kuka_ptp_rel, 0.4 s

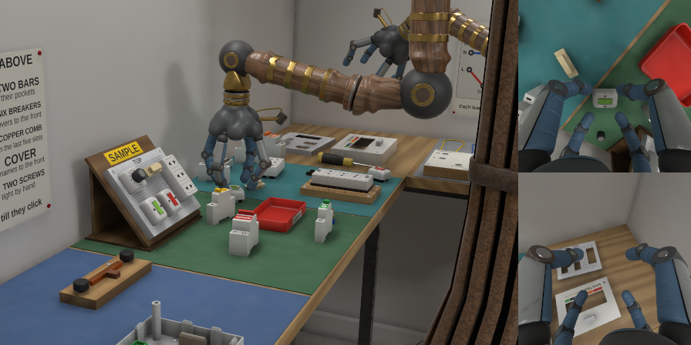R joints 12 -26 -9 137 1 -65 128, 525 -234 231, 72 1 -69, -48 -71 -51, 109, tips 0 -64 179, 64 0 179, 0 65 179, -64 0 179. L joints 4 -10 21 111 4 -102 -9, 418 424 50, 0 0 -100, -97 -25 0, 67, tips 0 43 178, 43 0 179, 0 -44 179, -43 0 179. Torso joints 578. Camera -685 1543 526, 65 -71 -28, -73 -68 3

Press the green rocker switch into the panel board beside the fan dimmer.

R: GRIP(109.3)
L: PTP_REL {A1 0.05, A2 -0.30, A3 -0.03, A4 -1.18, A5 0.09, A6 1.46, A7 -0.08}
